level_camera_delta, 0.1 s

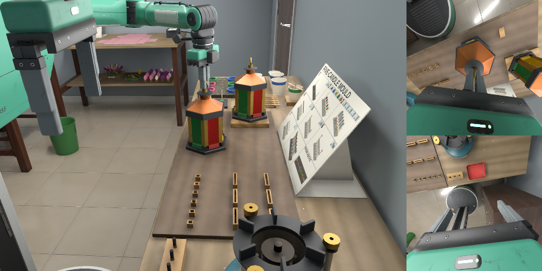R -164 141 376, 0 100 0, -7 0 -100, 110. L -7 338 1033, 1 100 0, 59 0 81, 4. Base. Camera 575, -2 45 89, 100 3 0

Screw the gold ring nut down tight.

R500500500 L500501500500499500496 B500500500
